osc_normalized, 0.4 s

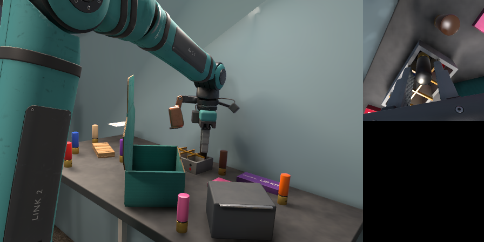R 706 124 73, -1 0 -100, -73 -68 0, 32. Base. Camera -28 -395 329, 75 63 -19, 65 -76 6

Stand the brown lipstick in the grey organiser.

[0.000, 0.002, 0.072, 0.000, 0.000, 0.000, 0.41, 0.000, 0.000, 0.000]
